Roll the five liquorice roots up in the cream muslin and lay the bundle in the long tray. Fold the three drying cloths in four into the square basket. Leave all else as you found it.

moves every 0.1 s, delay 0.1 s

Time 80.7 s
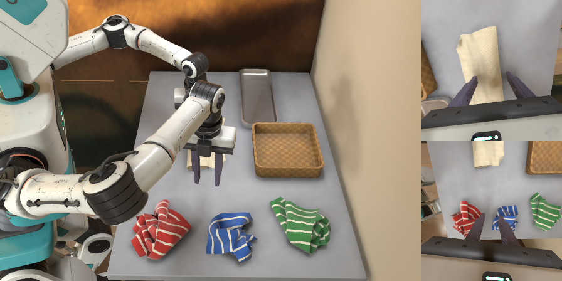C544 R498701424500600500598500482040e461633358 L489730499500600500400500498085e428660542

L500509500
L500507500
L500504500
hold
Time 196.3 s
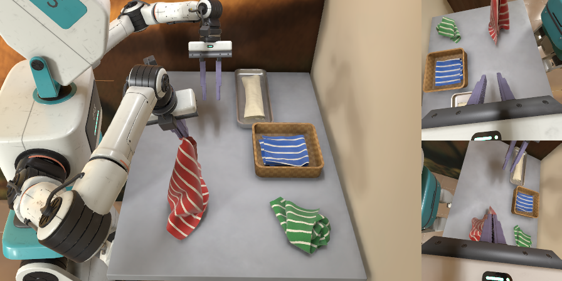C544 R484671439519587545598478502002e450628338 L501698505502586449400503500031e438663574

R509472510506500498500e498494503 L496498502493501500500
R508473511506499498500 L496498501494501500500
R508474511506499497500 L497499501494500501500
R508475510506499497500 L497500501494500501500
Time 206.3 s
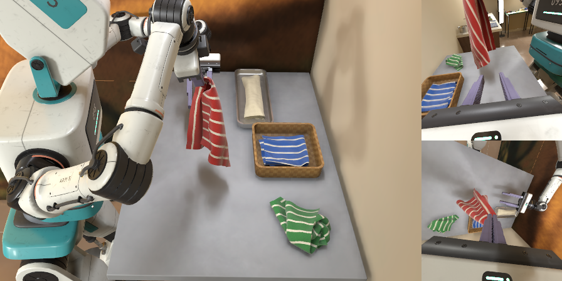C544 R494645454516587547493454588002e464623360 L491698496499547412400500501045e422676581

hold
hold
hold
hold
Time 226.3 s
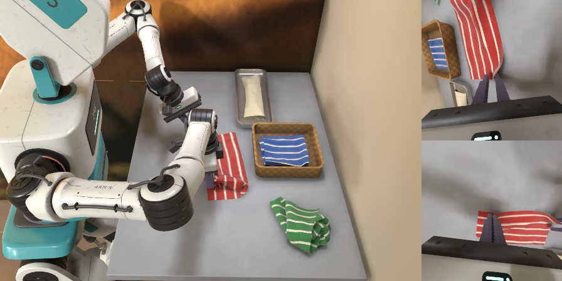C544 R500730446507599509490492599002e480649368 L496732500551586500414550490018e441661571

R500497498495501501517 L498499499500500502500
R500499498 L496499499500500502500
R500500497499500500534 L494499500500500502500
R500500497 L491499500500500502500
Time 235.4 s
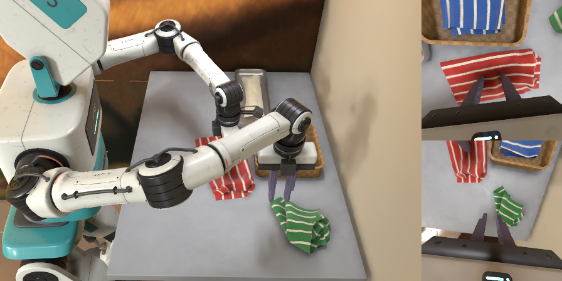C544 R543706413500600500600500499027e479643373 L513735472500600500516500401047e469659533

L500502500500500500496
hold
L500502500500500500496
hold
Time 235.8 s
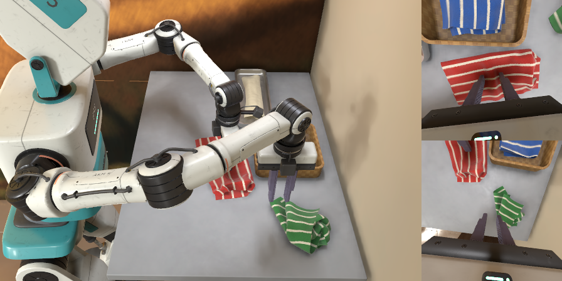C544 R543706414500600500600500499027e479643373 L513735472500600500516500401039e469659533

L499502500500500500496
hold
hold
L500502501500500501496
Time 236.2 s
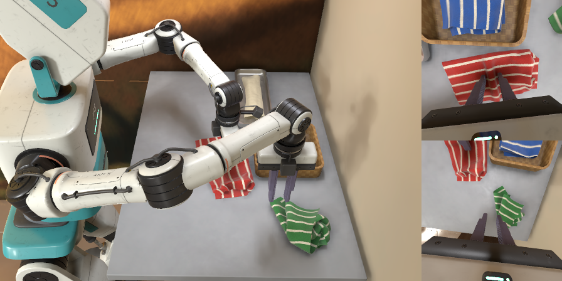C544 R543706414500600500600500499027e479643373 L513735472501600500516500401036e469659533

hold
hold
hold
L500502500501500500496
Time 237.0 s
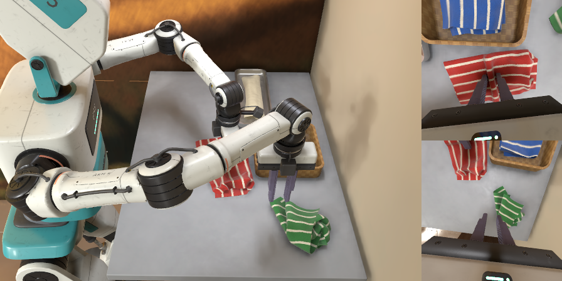C544 R543706414500600500600500499027e479643373 L513735472500600500516500401028e469659532

hold
hold
hold
L500502501500500500496
hold
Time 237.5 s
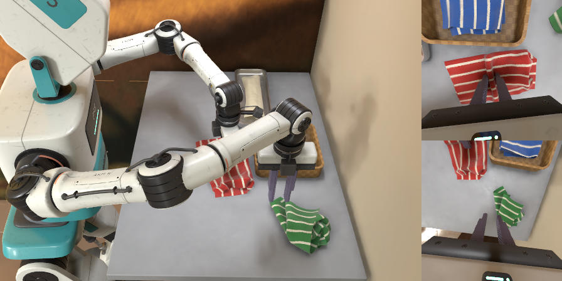C544 R543706414500600500600500499027e479643373 L513735472500600500517500401023e469659533

hold
hold
L499502501500500501496
hold
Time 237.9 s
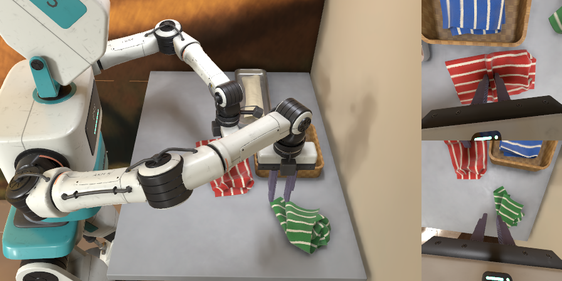C544 R543706413500600500600500499027e479643373 L513735472500600500517500401016e469659533

L500502500
hold
L500502500501500500495
hold
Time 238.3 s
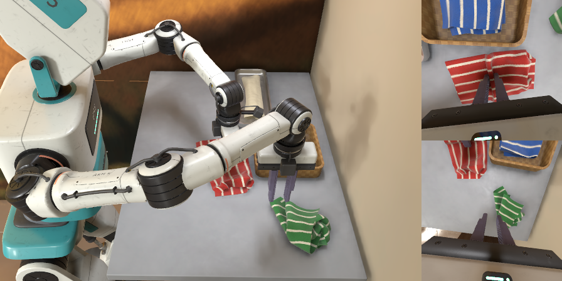C544 R543706414500600500600500499027e479643373 L513735472500600500517500401013e469659532

L499502501500500500500
hold
R500500500 L500502501500500500496
hold
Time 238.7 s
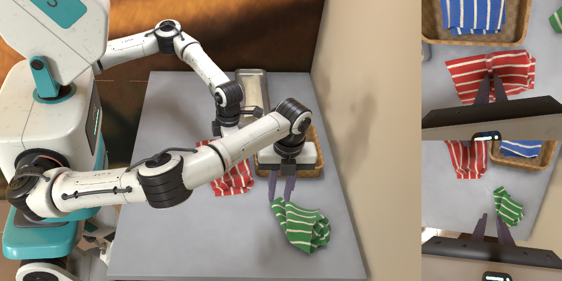C544 R543706414500600500600500499027e479643373 L513735472500600500517500401012e469659533

L500502501500500500490
hold
L499502501500500500495
L499502500501500501495
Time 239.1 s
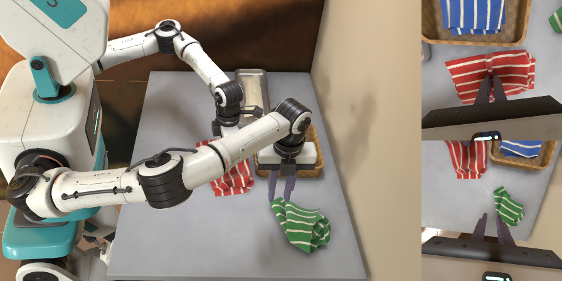C544 R543706413500600500600500499027e479643373 L513735472500600500517500401010e469659533

L500502500501500501495
hold
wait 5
L499501501500501500500
L499500501
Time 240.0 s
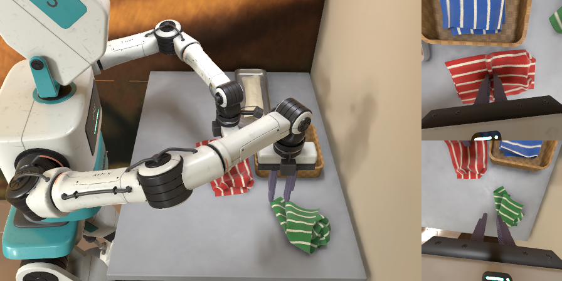C544 R543706413500600500600500499027e479643373 L513735472500600500517500401010e469659532

L499499501500501500500
L499497501500501500500
L499494500500502500500
L499492500500502500500
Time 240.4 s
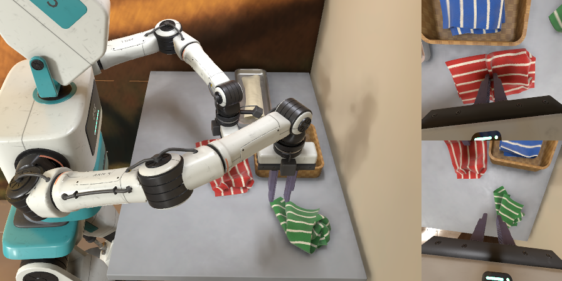C544 R543706413500600500600500499027e479643373 L512735472500600500515500401010e469659533

L499491501
L499489501500501500500
L499486501500502500500
L499485500500502500500
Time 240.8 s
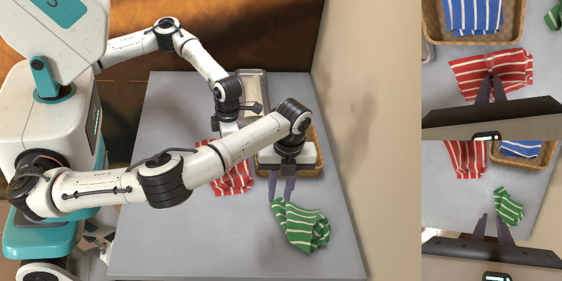C544 R543706413500600500600500499027e479643373 L512731473500600500513500401010e468657534

L499486500
L500488501500501501500
L500489501
L499492500500501500500
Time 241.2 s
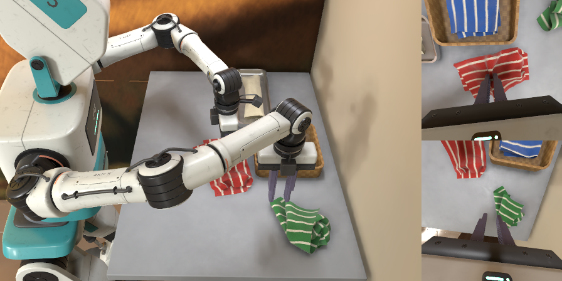C544 R543706413500600500600500499027e479643373 L511724473500600500510500401010e468654534

L499496500
L500499500
hold
hold
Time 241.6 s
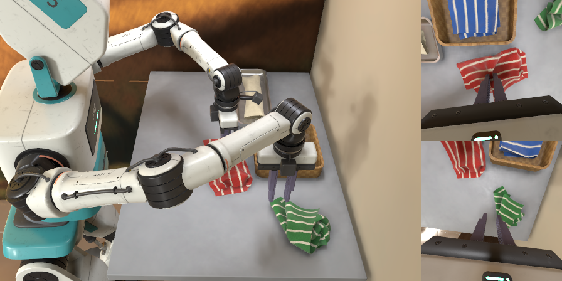C544 R543706413500600500600500499027e479643373 L511722473500600500510500400010e468653534

L500500500
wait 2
L503501500500499500500
L505502500
L507503500500498500500
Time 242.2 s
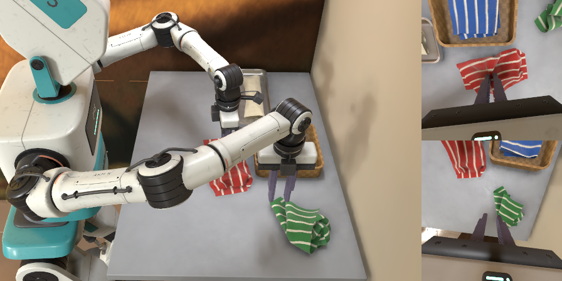C544 R543706413500600500600500499027e479643373 L512723473500600500511500401010e468653533

L508504501500497500500
L508504501500497500500
L508504500500497499500
L507504500
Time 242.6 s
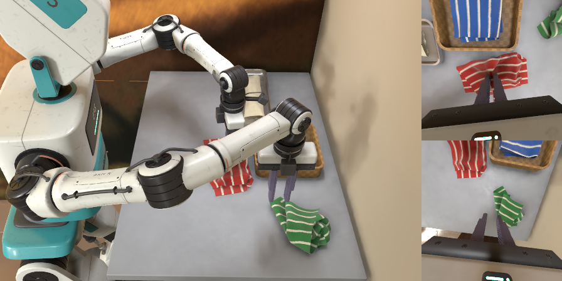C544 R543706413500600500600500499027e479643373 L515724473500600500514500401010e469654532

L505505500500499500500
L503506500500499500500
L502507500
L502507500
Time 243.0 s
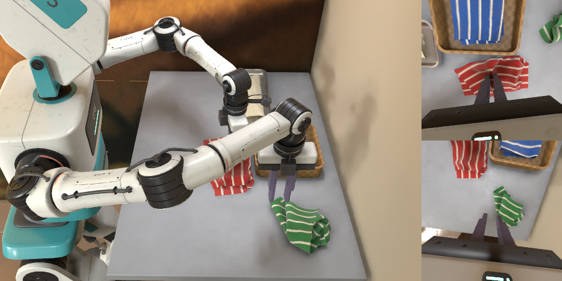C544 R543706413500600500600500499027e479643373 L517726473500600500516500401010e469656531

L502507500
L501507500
L500506500500500500517
L500504500
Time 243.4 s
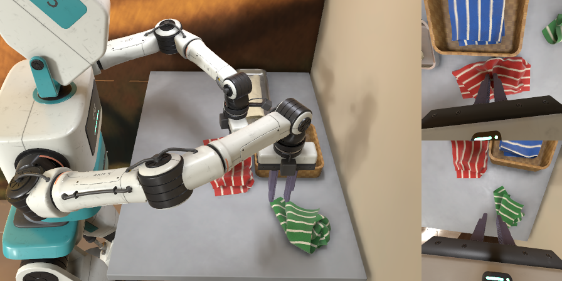C544 R543706413500600500600500499027e479643373 L518730473500600500516500401010e470657530

L500503500500500500531
L500503500
hold
hold
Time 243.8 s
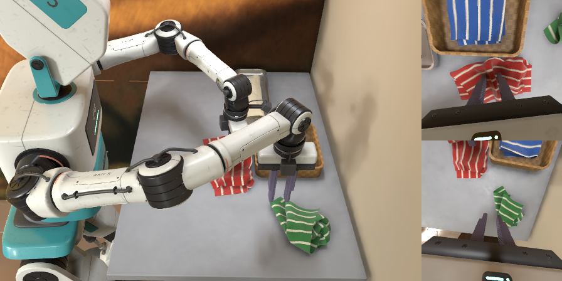C544 R543706413500600500600500499027e479643373 L518731473500600500516500401041e470658530

hold
hold
hold
hold
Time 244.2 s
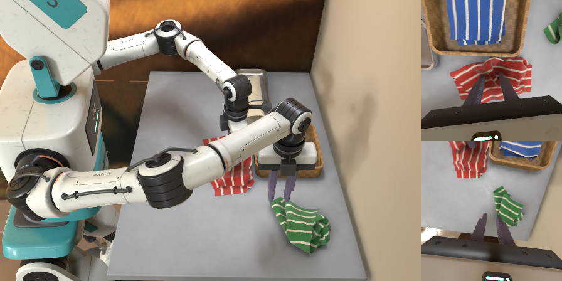C544 R543706413500600500600500499027e479643373 L518731473500600500516500401041e470658530

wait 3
L499495500500503500500
L498489500500507500500
L497486501500510500500
L497485501500511500497
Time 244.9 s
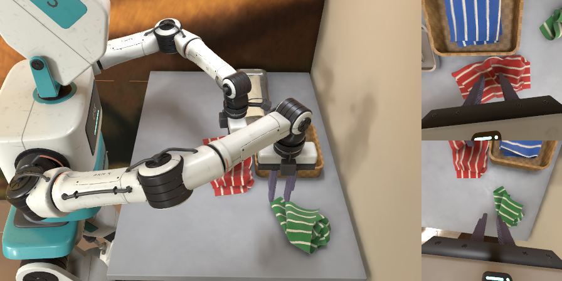C544 R543706413500600500600500499027e479643373 L517728473500600500509500400041e469657531

L496487502500511500500
L496491502500512500500
L495496502500513500500
L494499502500513501500
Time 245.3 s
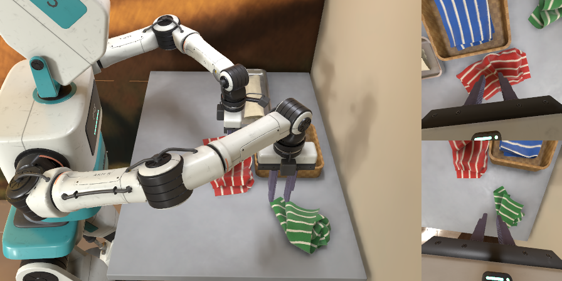C544 R543706413500600500600500499027e479643373 L516723474500600500491500400038e468655532

L492500503500513501500
L491500504500514500500
L490500505500515500497
L489500506500515500500
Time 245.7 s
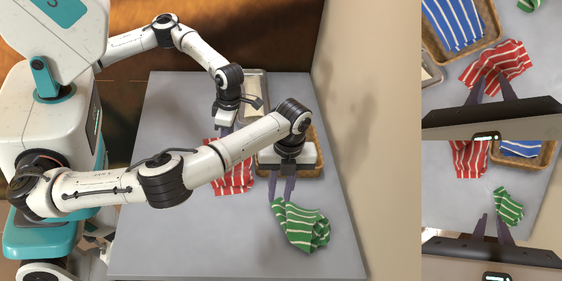C544 R543706414500600500600500499027e479643373 L511723476500600500468500405038e467655536

L488500506500514500500
L487500506500514500500
L486500506500515501500
L486500506500515501500
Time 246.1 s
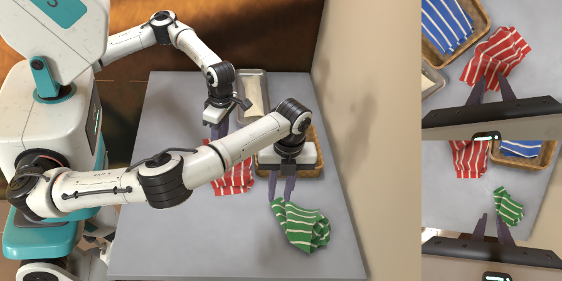C544 R543706413500600500600500499027e479643373 L507723478501600500450501413035e465655540

L486501507500514501500
L486503507500513500497e493498512
L487505507500513500500
L488505506500512501500
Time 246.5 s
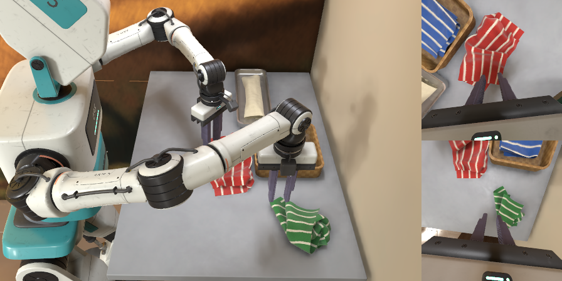C544 R543706413500600500600500499027e479643373 L500724481501600500433501426035e463655545

L488506506500511501500
L488507506500511500496
L489508505500510500500
L491507505500509500500
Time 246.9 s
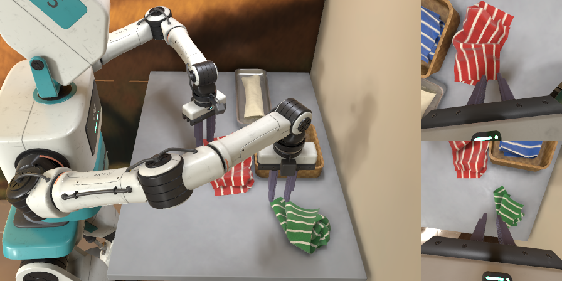C544 R543706413500600500600500499027e479643373 L495727484500600500421500439031e460656550

L492506504500507501500
L494505503500506501500
hold
L499500500
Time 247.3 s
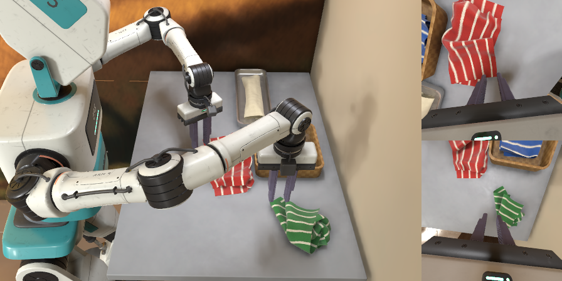C544 R543706413500600500600500499027e479643373 L492729485500600500415500448031e459658552

hold
L500500500
L500501500500500499497
L501505500
L502510501501500498500
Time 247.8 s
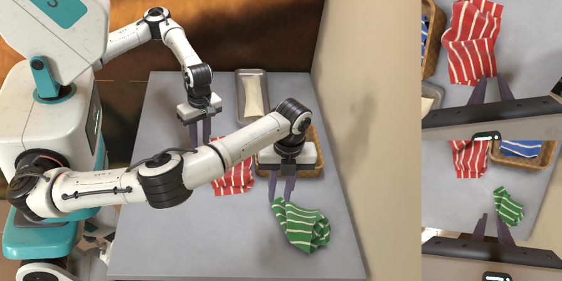C544 R543706413500600500600500499027e479643373 L492729485501600500415501448031e459658553

L503512501502499497500
L502511501502499497500
L501508500
L501506500
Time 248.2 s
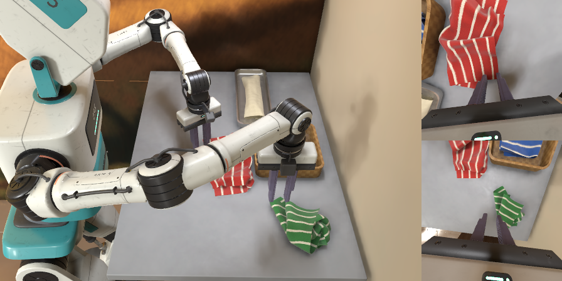C544 R543706413500600500600500499027e479643373 L493734486504600502415505447028e460660552

L500504500
L500503500
hold
hold
L500502501500500500496
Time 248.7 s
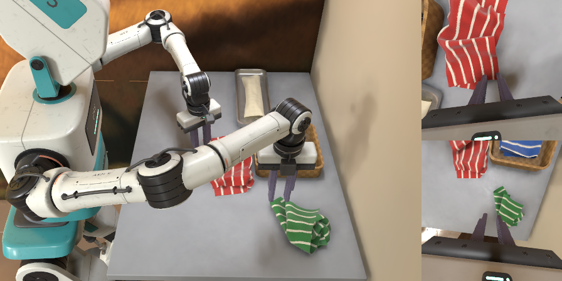C544 R543706413500600500600500499027e479643373 L493735486504600502415505447028e460660552

hold
hold
hold
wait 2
L500502500500500500496
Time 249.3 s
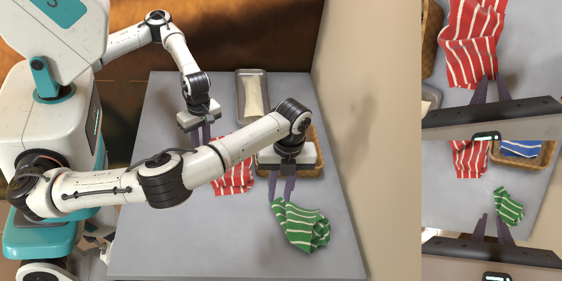C544 R543706413500600500600500499027e479643373 L493735486504600502415505447024e459660552

hold
hold
hold
L500502501501500500495
hold
